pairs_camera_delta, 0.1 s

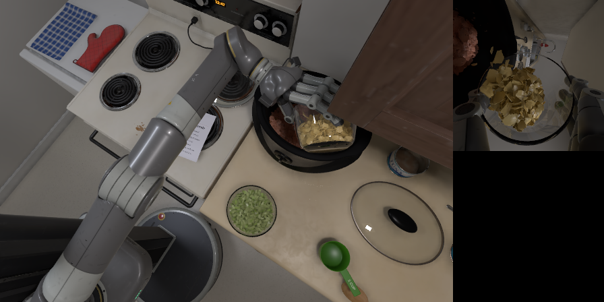R 234 -78 596, 78 62 1, 19 -23 -96, 139, tips 0 -88 176, 30 81 181, 0 74 180, -30 70 179. Camera 879, -12 -31 -94

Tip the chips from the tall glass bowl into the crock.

position x=-1 y=-7 z=-1 rotation rx=-7.8 ry=+0.3 rz=-0.7 grip=-15 thumb thumb_x=+0 thumb_y=+20 thumb_z=+6 index index_x=+0 index_y=-6 index_z=+1 middle middle_x=+0 middle_y=-13 middle_z=+1 ring ring_x=+0 ring_y=-12 ring_z=+1
